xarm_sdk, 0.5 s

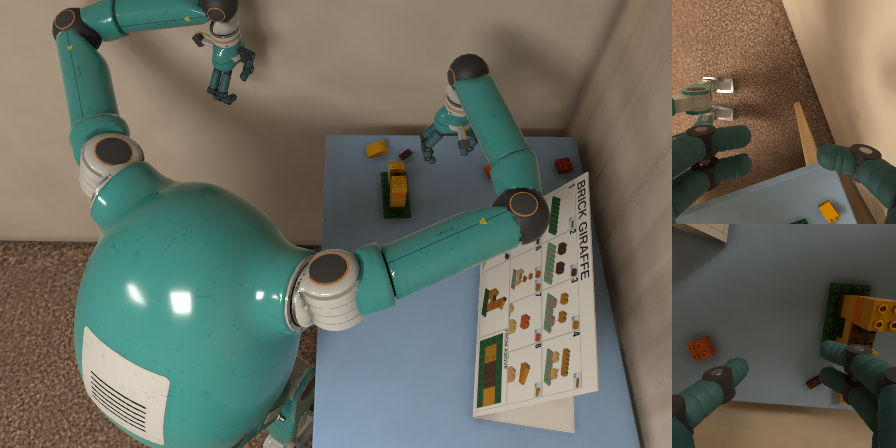R 554 -231 155, -2 2 -100, -64 77 3, 56, tips 0 -37 145, 12 36 147, -12 36 146. L 441 238 201, -1 0 -100, 100 6 -1, 45, tips 0 32 129, 12 -30 130, -12 -30 130. Base. Camera -273 -475 1253, 43 28 -86, 52 -85 -2
right.set_servo_cartesian([554.1, -231.1, 155.1, 178.6, 0.0, -140.5])
right.set_gripper_position(375)
right.move_thumb(0.0, -37.0, 145.2)
right.move_index(11.5, 35.7, 146.5)
right.move_middle(-11.5, 36.0, 146.4)
left.set_servo_cartesian([441.1, 237.9, 200.7, -179.5, -0.3, 93.2])
left.set_gripper_position(302)
left.move_thumb(0.0, 31.6, 129.3)
left.move_index(11.5, -30.3, 130.4)
left.move_middle(-11.5, -30.3, 130.3)
base.move(0.0, 0.0, 0.0)

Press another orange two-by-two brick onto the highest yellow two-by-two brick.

right.set_servo_cartesian([640.4, -296.0, 133.5, 179.4, 0.0, -134.1])
right.set_gripper_position(380)
right.move_thumb(0.0, -37.4, 145.1)
right.move_index(11.5, 36.3, 146.1)
right.move_middle(-11.5, 36.4, 146.1)
left.set_servo_cartesian([441.2, 237.8, 200.6, -179.5, -0.3, 93.2])
left.set_gripper_position(303)
left.move_thumb(0.0, 32.4, 129.4)
left.move_index(11.5, -30.8, 130.2)
left.move_middle(-11.5, -30.4, 130.1)
base.move(-0.1, 0.0, 0.0)
